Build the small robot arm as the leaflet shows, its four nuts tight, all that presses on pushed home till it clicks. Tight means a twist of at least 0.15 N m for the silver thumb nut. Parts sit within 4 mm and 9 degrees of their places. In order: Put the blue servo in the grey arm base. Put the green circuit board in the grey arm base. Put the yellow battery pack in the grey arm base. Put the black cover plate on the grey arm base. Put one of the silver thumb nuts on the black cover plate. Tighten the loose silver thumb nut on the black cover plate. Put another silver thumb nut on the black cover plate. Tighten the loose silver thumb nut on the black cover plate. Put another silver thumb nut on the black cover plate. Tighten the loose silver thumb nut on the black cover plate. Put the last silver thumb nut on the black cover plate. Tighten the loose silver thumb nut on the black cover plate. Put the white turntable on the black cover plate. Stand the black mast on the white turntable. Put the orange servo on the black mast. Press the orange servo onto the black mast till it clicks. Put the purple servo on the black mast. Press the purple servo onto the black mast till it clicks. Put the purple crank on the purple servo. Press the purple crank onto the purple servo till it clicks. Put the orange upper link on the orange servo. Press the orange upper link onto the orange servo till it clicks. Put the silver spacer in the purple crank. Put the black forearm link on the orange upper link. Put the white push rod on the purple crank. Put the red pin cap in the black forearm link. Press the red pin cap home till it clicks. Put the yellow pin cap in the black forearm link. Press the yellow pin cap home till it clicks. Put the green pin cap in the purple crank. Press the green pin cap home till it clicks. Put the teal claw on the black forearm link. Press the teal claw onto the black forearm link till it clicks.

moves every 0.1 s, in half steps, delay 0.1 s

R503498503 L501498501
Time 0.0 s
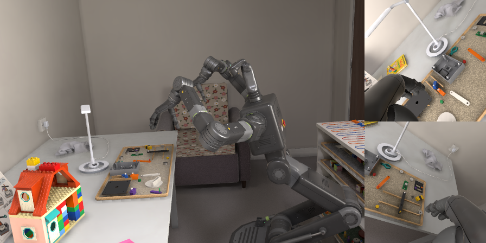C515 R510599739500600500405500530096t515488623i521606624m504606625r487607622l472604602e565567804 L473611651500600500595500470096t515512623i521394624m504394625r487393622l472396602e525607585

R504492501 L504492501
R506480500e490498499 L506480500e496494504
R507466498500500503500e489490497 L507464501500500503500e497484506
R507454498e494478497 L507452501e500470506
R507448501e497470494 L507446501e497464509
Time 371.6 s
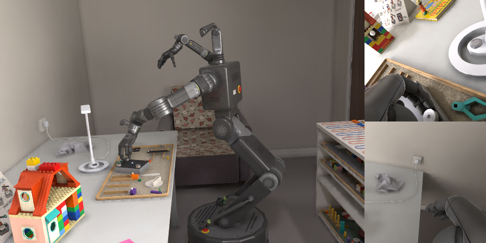C515 R467561867489591460404500528096t515488623i521606624m504606625r487607622l472604602e557562903 L412666704500600500553500585022t515475625i524437626m507439625r490460566l479461559e467592664

L501500501i500506500m499500500
hold
Lt500490498i499504498m500504498r500500499
Lt501483496i498507497m500508497r500500497l501499498
Lt502478494i498510496m500510496
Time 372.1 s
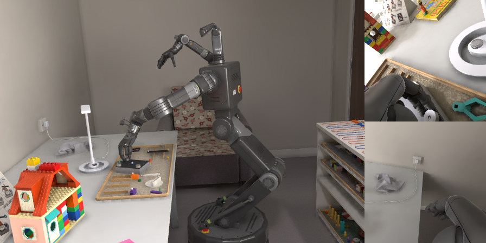C515 R467561867489591460404500528096t515488623i521606624m504606625r487607622l472604602e557562903 L412666704500600500553500585018t515474625i524440626m506441625r490460566l479461559e467592663

Lt502480494r500500497l501499497
Li498510496r500500497
Lt501481494l500500498
Lr500500497l500500498
hold
Lr500499497l500499498
L501500501500502500500
L501500501500514500500r500499497l500499498
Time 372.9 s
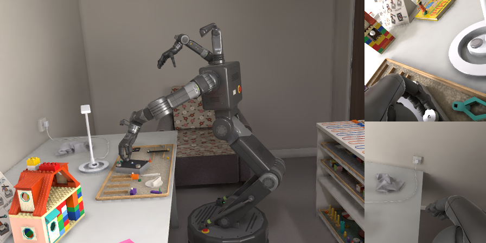C515 R467561867489591460404500528096t515488623i521606624m504606625r487607622l472604602e557562903 L412666704500600500553500584016t516472624i525440625m507441625r490459559l478459553e467592663

L501500501500528500500
L501500501501536501500
L501500501501536501500r500499499l500499499
L500498500500488500500
hold
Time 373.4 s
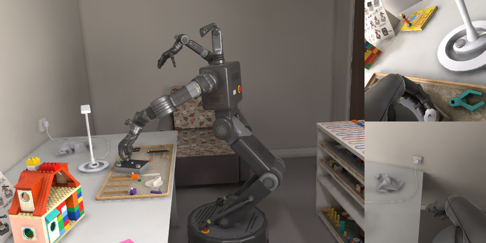C515 R468560867489591460404500528096t515488623i521606624m504606625r487607622l472604602e557562903 L412666704500600500571500571016t518472624i524439625m506443625r490458556l478458551e470590660

Lt497481494r500499500
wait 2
Lt499489497i499506498m500505498
Lt501499500i500501500m500501500
L502498504500498500500t501501500i500499500m500499500
L503498506t500501500i500498500m500498500
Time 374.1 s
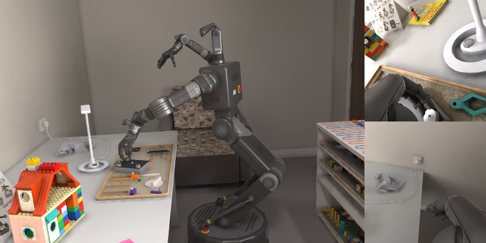C515 R467561867489591460404500528096t515488623i521606624m504606625r487607622l472604602e557562903 L412666704500600500562500579018t517473625i525439625m507442625r490457556l478458551e469591662

Lt500502500i500498500m500498500
Lt500503500i500498500m500498500
Lt498495500i499501500m500501500r500503510l501503509
Lt498493500
Lt498493500m500501500
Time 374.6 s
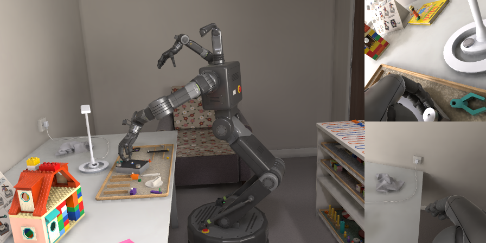C515 R467561867489591460404500528096t515488623i521606624m504606625r487607622l472604602e557562903 L412666704500600500561500579024t517476625i525436626m506438626r490457557l478458551e468591662

Lt500498499i499503499m500502499
Lt501488497i499508498m500507497r500500499l500500499
Lt502478492i498513496m499512494r500500497l500500497
Lt503471489i497516495m499515493l501500497
Lr500500497l501499497
Lt502479493i498512496m500511496r500500497
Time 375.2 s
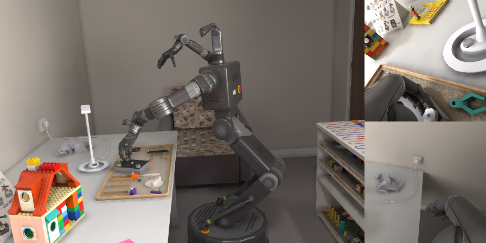C515 R467561867489591460404500528096t515488623i521606624m504606625r487607622l472604602e557562903 L412666705500600500561500579016t516470624i524438626m506440625r490460563l479461557e468591662

Lt501480493i499511496m500510496r500500497l500500498
Lr500500497l500500498
Ll500500498
L501500501500504500500r500499497l500499498
L501498501500510500500l500499498
L501498501500516500500t502478492i497512496m499511495
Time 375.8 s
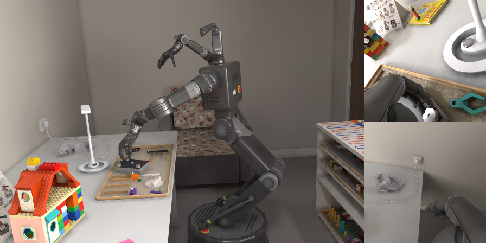C515 R467561867489591460404500528096t515488623i521606624m504606625r487607622l472604602e557562903 L412666704500600500562500579016t516470624i525438626m506440625r490460559l479460553e468591662

L499498501500518500500t502477492i497513496r499499499l500499499
L500498503500518500500t502475490i497514495m500512494l500499499
L501498501501518501500t502474490i498515495r500499499
L500500503503518500500t502472489i498516494m500513494r500498499
L499498504501518499500
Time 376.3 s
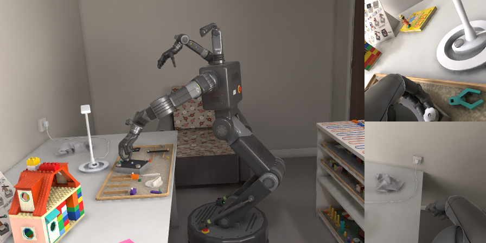C515 R467560867489591460404500528096t515488623i521606624m504606625r487607622l472604602e557562903 L413666704500600499571501570016t516469624i524437626m506440625r490459557l478458551e471590659

L499498504500518500500m499512494
L499498504500518500500
L499498504501518501500
L499498504501518501500
L499498504500516500500
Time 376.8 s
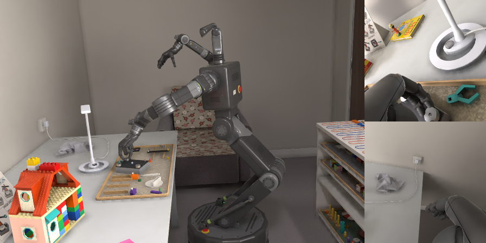C515 R467560867489591460404500528096t515488623i521606624m504606625r487607622l472604602e557562903 L413666704500600499582500558015t517469624i525437626m506442625r490457556l478458551e473588657

L499498504501512499500
L499498504501510499500
L499498504501508501500
L499498507501506501500t498472489i496517494m500509495
L499498507500506500500
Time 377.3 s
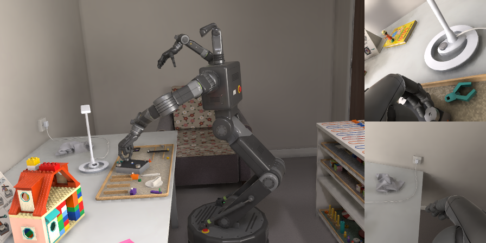C515 R467560867489591460404500528096t515488623i521606624m504606625r487607622l472604602e557562903 L413666704500600499587500549015t519469624i525437626m506443625r490457556l478458551e475587656

L497498506501510499500
L499498504501514499500
L500498506501518501500
L499498507501518501500
L497498506500516500500t496473489i498517494
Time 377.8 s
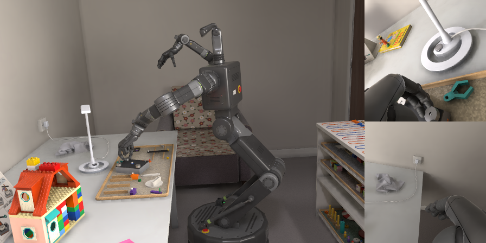C515 R468560867489591460404500528096t515488623i521606624m504606625r487607622l472604602e557562903 L413666704500600499591500542015t519469624i524436626m506443625r490457556l478458551e476586654

L497498506501512499500
L497498506503510500500t495473489i497519494m500508496
L499498507501508501500t503475490i496519493m500506497
L500498506500506500500t509478492i496521492m500505498
L503498506501506499500t511483494i497516495m499508497
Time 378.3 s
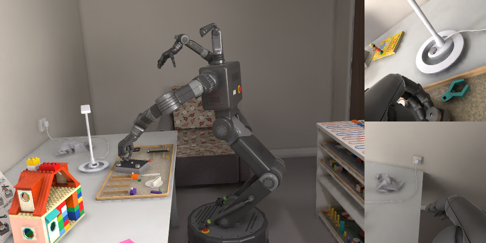C515 R467560867489591460404500528096t515488623i521606624m504606625r487607622l472604602e557562903 L412666704499600500595501532000t506458620i524439625m506447623r490457556l478458551e478585653

L504500504501508499500
L504498501500512500500t506487494m499513494
L504498501500516500500t506487494i499508497m499513494
L504500501500518500500
L504500501500518500500t503507505i501494502m499504501r500503510l501503509
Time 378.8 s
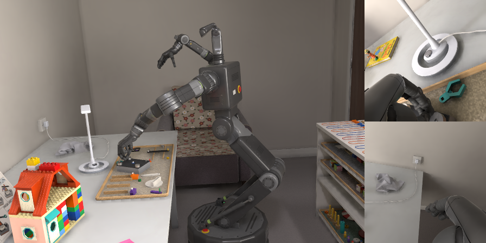C515 R467561867489591460404500528096t515488623i521606624m504606625r487607622l472604602e557562903 L412666705500600500597500525000t512452619i522449623m507445625r490457556l478458551e479584652

L504500501500518500500t502507505m501503501
L504500501500516500500t502506504
L506502503500516497500t502503501i500501500m500505497l500500501
L506502503500514497500t503492496i499508497m499511494r500499498l500499498
Lt504483492i498513495m499515491r500500497l501500497
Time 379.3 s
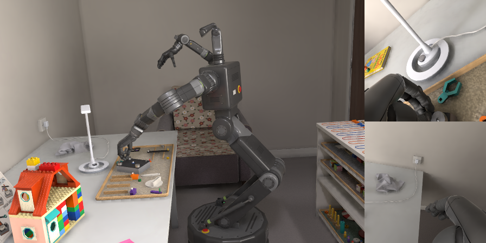C515 R467561867489591460404500528096t515488623i521606624m504606625r487607622l472604602e557562903 L412666704499600500600501509000t514452622i523443625m506445627r490460566l479461560e481582651

Lt504481491i497513495m499516491r500500497l501500497
Lt504482491r500500497
L501498501500500500500r500500497l500500498
Lr500500497l500500498
Lm501508495r500500497l500500498
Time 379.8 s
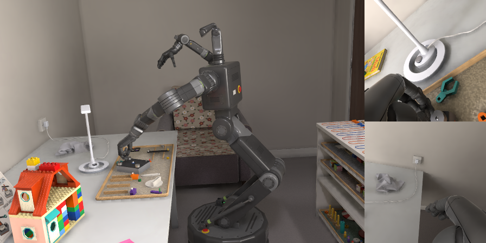C515 R467561867489591460404500528096t515488623i521606624m504606625r487607622l472604602e557562903 L412666705500600500600500505000t515447620i522447624m504453623r490460561l479461556e481582651

Lr500499497l500499498
Ll500499498
hold
Lt500492495i498510495m498504497
Lt499509502i500498499m500492501r500501503l500500503
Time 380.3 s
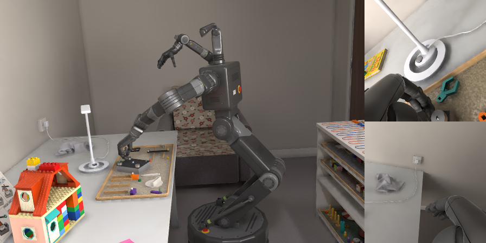C515 R467560867489591460404500528096t515488623i521606624m504606625r487607622l472604602e557562903 L412666704500600500600500505000t517447620i524444625m507454623r490459557l479460552e481582650

Lt498526504i501487500m501481502r500501507l500501503
L500498500t499530506i501485501m501480503r500501505l500501506
Lt498530506m500480504r500500503
Lt500526504i499495500m500490501r500500502l500500503
Lt502520502
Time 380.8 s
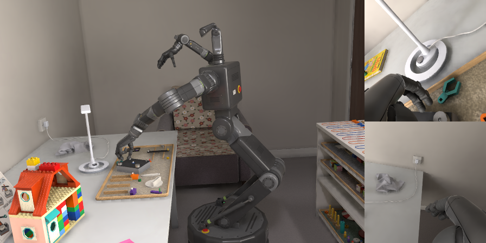C515 R467561867489591460404500528096t515488623i521606624m504606625r487607622l472604602e557562903 L412665704500600500600500506027t513472624i525430626m506431625r490460564l478461558e481581650

Lt501508500r500500502
Lt500498500
Lt500494500
L500490500t500494500
L500482500
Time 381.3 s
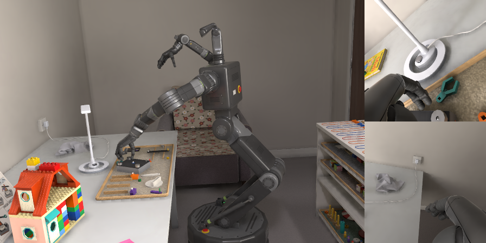C515 R467561867489591460404500528096t515488623i521606624m504606625r487607622l472604602e557562903 L412666704500600500600500505037t515480625i524429625m507428625r490460566l478461559e481582651

L500474500
L501474501
L501480501
hold
L500496500
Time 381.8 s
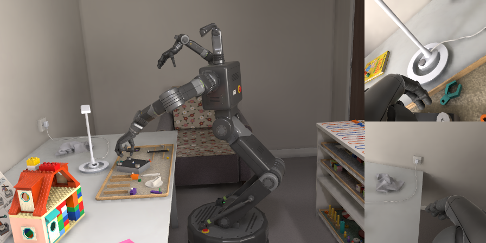C515 R467560867489591460404500528096t515488623i521606624m504606625r487607622l472604602e557562903 L412661704500600500600500505035t515478625i524429625m507428625r490460566l478461559e483580650

hold
hold
L506498508
L512498514
L515500519
L513502518
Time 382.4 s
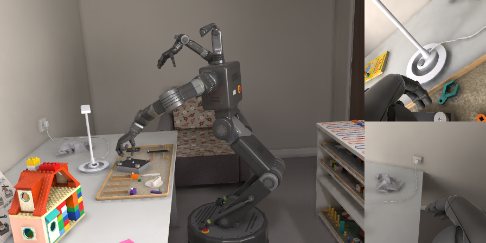C515 R467561867489591460404500528096t515488623i521606624m504606625r487607622l472604602e557562903 L413661706500600500600500505035t515478625i524429625m507428625r490460566l478461559e482580650

L510506512
L506510506
L501514501
L500516500
L500516500
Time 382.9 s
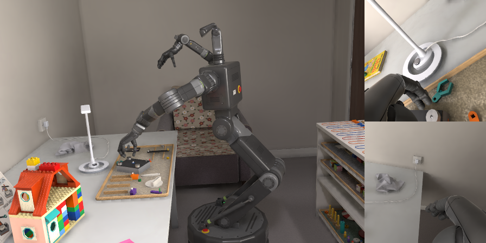C515 R467561867489591460404500528096t515488623i521606624m504606625r487607622l472604602e557562903 L415663708500600500600500506035t515478625i524429625m507428625r490460566l478461559e481581650

L500514500
L501508501
hold
hold
L500498500
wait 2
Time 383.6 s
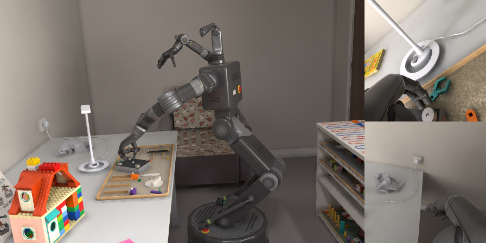C515 R467561867489591460404500528096t515488623i521606624m504606625r487607622l472604602e557562903 L415666708500600500600500506035t515478625i524429625m507428625r490460566l478461559e481583651

L500496500
L500496500500480500500
L500496500500444500500
L500498503500418500500
L499498501499406499500
L500498500499426499500
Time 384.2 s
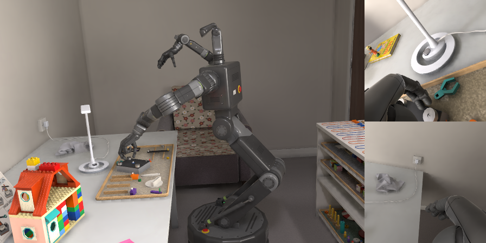C515 R468560867489591460404500528096t515488623i521606624m504606625r487607622l472604602e557562903 L415665708500600500593500537035t515478625i524429625m507428625r490460566l478461559e476587655

L501498501497462500500
hold
hold
L501498499500500500500
Lt500497500i500503500m500503500
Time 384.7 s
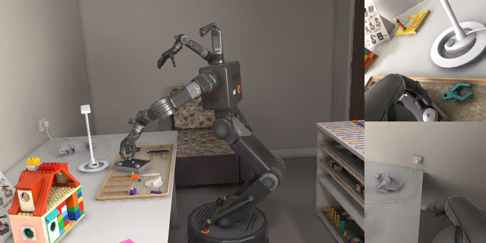C515 R467561867489591460404500528096t515488623i521606624m504606625r487607622l472604602e557562903 L415665708500600499575500566035t515478625i524429625m507428625r490460566l478461559e471592660

L500498500t500495500i500505500m500505500
Lt500495500i500505500
Lt500495500i500505500m500505500
Lt500495500i500505500m500505500
Lt500495500i500505500m500505500
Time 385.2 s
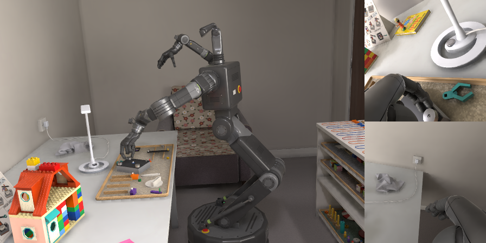C515 R467561867489591460404500528096t515488623i521606624m504606625r487607622l472604602e557562903 L415665708500600499575500566024t515473625i524434625m507434625r490460566l478461559e471592660

Lt500500499i500501500m500505500
Lt500493498i500503499m499503499
Lt501482494i499508497m499507496r500499498l501500498
Lt502473491i498512496m499510495r500500497
Lt502479493i498510497m500508496l501499497
Lm500507497r500500497
Lr500500497l500500498
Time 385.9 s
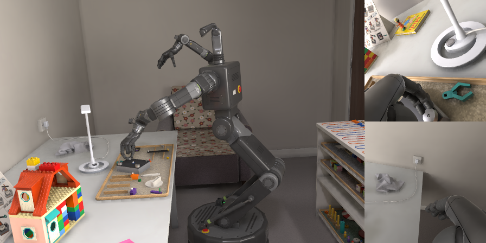C515 R467561867489591460404500528096t515488623i521606624m504606625r487607622l472604602e557562903 L415666708500600499575500566017t515470624i524437625m506438625r491460563l479460556e471592660

Lr500500497l500500498
hold
Lr500500497l500499498
hold
hold
L500498500500506500500r499499498l500499498
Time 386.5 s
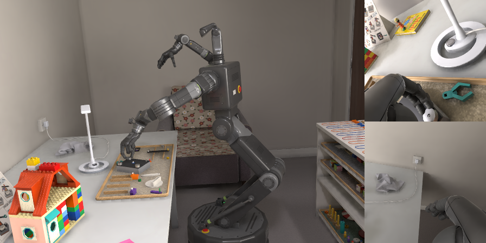C515 R467561867489591460404500528096t515488623i521606624m504606625r487607622l472604602e557562903 L415666708500600499575500566017t515470624i524437625m506438625r491460558l479459553e471592660

L500498500500514500500
L500498500500518500500t502479493i498511496m500508497
L499498501500518500500t502480494r500498499
L499498501500516500500
L499498501500516500500m500507497
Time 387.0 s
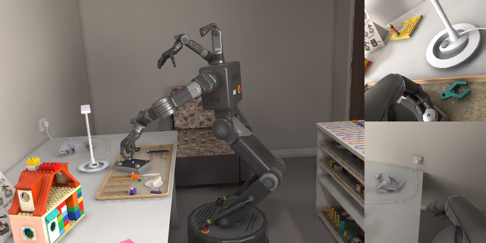C515 R467561867489591460404500528096t515488623i521606624m504606625r487607622l472604602e557562903 L415666708500600499582500558017t516470624i523437625m506438625r490459556l478458551e472590658

L499498501500518500500t502478493m500508497r500499500
L499498501501518501500t501477492i499511496m500509496
L499498501501518501500t501474491i498513496m500510496
L499498501500518500500t501472489i498514495m500510495
L499498501500518500500t500472489
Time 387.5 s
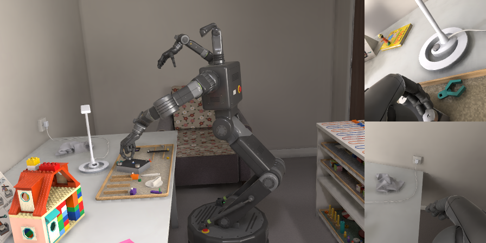C515 R468560867489591460404500528096t515488623i521606624m504606625r487607622l472604602e557562903 L415666708500600499589500546016t517470624i524438625m506439625r490457556l478458551e475588656

L499498501500518500500
L499496501501518501500
L500498500500494500500
hold
Lt497473489
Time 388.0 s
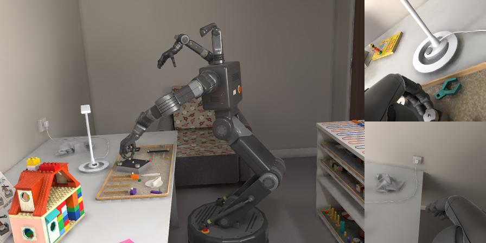C515 R467560867489591460404500528096t515488623i521606624m504606625r487607622l472604602e557562903 L415666708500600500594500533016t519469624i524438625m506439624r490457556l478458551e476587654

hold
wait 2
L500498500500508500500
L501498501500514500500t497473489
L501498501500518500500
L501498501500518500500
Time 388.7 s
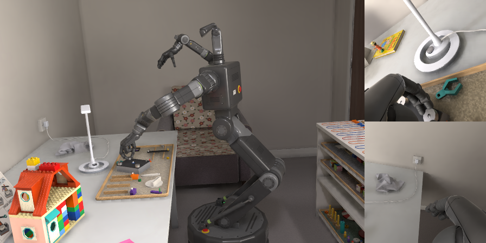C515 R467561867489591460404500528096t515488623i521606624m504606625r487607622l472604602e557562903 L415666708500600499594500535016t518469624i524438625m506439624r490457556l478458551e477587654

L501498501500518500500t496473489
L500498503500518500500
L500498503500514500500
L500498503500510500500t495474489
L500498503500508500500
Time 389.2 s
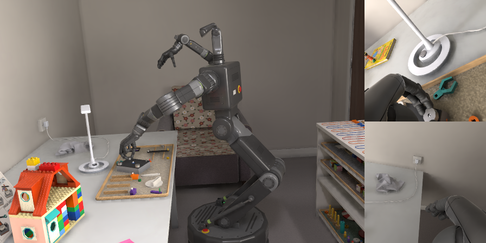C515 R467560867489591460404500528096t515488623i521606624m504606625r487607622l472604602e557562903 L415666708500600499598500521016t518469624i524437625m506439624r490457556l478458551e479585653

L500498503501508501500
hold
L500498503500506500500
L500498500500500500500t494474489m500510496
hold
